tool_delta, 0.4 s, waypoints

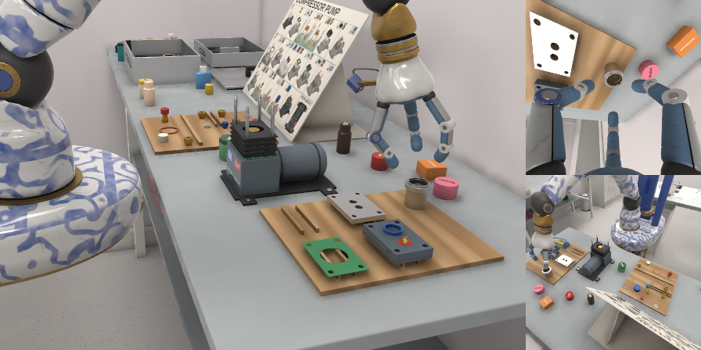R 248 303 801, 29 96 -6, 93 -26 26, 62, tips 0 -39 146, 33 19 146, -34 19 146. Base. Camera 406, 1 40 92, 100 -3 0

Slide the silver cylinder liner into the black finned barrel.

R502511508524519452500t500499500i500500500m500501500 B500500500
